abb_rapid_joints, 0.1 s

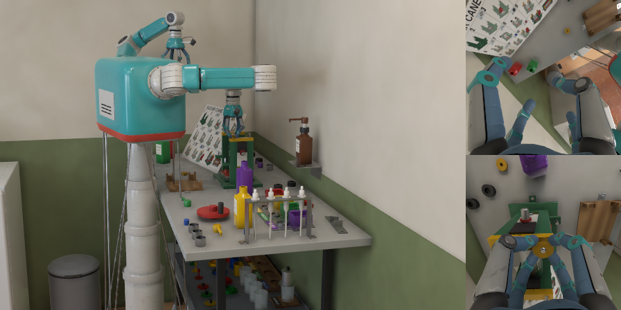R joints 83 41 -79 114 87 -82 -27, 371 -95 219, 1 0 -100, -45 89 0, 23, tips 0 -18 122, 18 0 123, 0 18 123, -18 0 123. L joints 80 89 -37 119 -57 115 -31, 310 348 478, -1 0 -100, -1 -100 0, 38, tips 0 25 123, 63 0 123, 0 -27 123, -63 0 123. Torso joints 590. Base. Camera -792 -2230 646, 47 86 -21, 88 -48 0
T_ROB_R: MoveAbsJ [83.3,40.9,-79.4,113.9,87.2,-82.3,-27.4], vmax, fine, tool0;
T_ROB_R: g_MoveTo 22.6;
T_ROB_R: Set_thumb [0.0,-18.5,122.1];
T_ROB_R: Set_index [18.2,0.0,122.6];
T_ROB_R: Set_middle [0.0,17.6,122.8];
T_ROB_R: Set_ring [-17.8,0.0,123.0];
T_ROB_L: MoveAbsJ [80.3,88.9,-37.4,118.6,-57.2,114.7,-31.5], vmax, fine, tool0;
T_ROB_L: g_MoveTo 38.1;
T_ROB_L: Set_thumb [0.0,25.0,123.1];
T_ROB_L: Set_index [62.8,0.0,123.5];
T_ROB_L: Set_middle [0.0,-26.5,123.0];
T_ROB_L: Set_ring [-63.2,0.0,122.8];
Set_torso [589.9];
Set_base [0.0,0.0,0.0];

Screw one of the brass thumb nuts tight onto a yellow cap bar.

T_ROB_R: MoveAbsJ [82.6,40.9,-78.4,114.0,87.0,-83.1,2.4], vmax, fine, tool0;
T_ROB_R: g_MoveTo 7.8;
T_ROB_R: Set_thumb [0.0,-4.5,114.6];
T_ROB_R: Set_index [-3.9,0.0,110.1];
T_ROB_R: Set_middle [0.0,-5.5,109.8];
T_ROB_R: Set_ring [6.2,0.0,109.5];
T_ROB_L: MoveAbsJ [80.4,88.9,-37.4,118.6,-57.1,114.8,-31.4], vmax, fine, tool0;
T_ROB_L: g_MoveTo 37.8;
T_ROB_L: Set_index [63.5,0.0,122.8];
T_ROB_L: Set_middle [0.0,-27.1,123.1];
T_ROB_L: Set_ring [-63.5,0.0,123.0];
